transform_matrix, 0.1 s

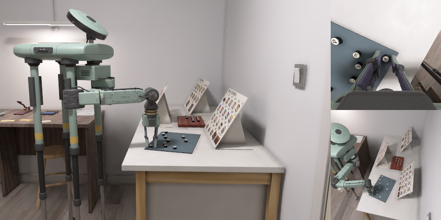R 586 -203 28, 0 0 -100, -89 -45 0, 24. Base. Camera 1022 -1515 462, -26 95 -19, 96 27 1
matrix: 0.452 -0.892 -0.001 0.586 -0.892 -0.452 0.003 -0.203 -0.003 0.000 -1.000 0.028; gripper: 0.024
base: 0.000 0.000 0.000

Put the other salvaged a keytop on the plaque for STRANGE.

matrix: 0.453 -0.891 0.000 0.586 -0.891 -0.453 0.003 -0.203 -0.002 -0.001 -1.000 0.029; gripper: 0.014
